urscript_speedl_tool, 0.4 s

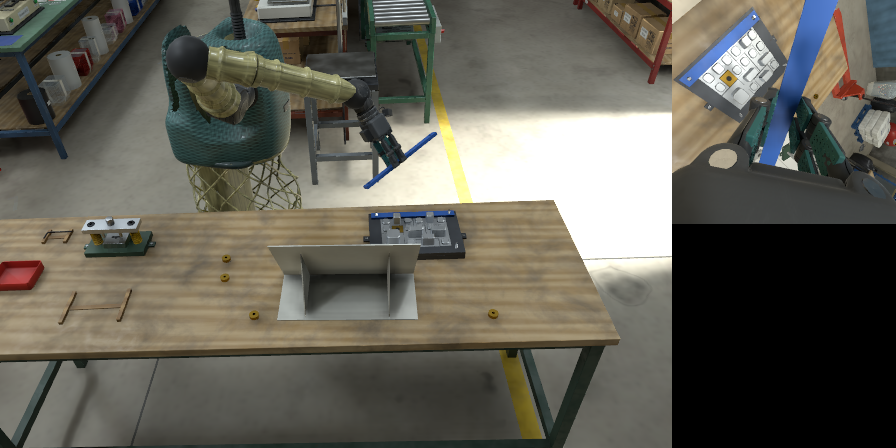R 130 939 1421, 49 83 -28, 40 -50 -77, 26. Base. Camera 1276, -3 64 77, 100 5 0

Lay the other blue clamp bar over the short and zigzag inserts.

speedl(in_tool([-0.003, -0.001, -0.001, 0.00, -0.02, 0.02]), a=5)
rq_move(219)
set_base([0.000, 0.000, 0.041])
